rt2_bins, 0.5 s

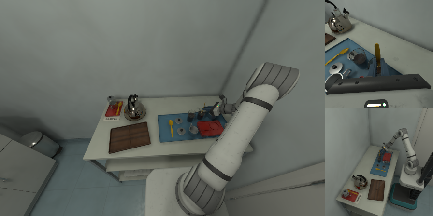R 564 -217 962, 59 58 -56, 70 -71 0, 10. Base. Camera 4 145 1571, 69 -4 -72, -6 -100 0

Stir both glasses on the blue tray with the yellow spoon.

0 114 129 128 128 128 128 241 128 128 128
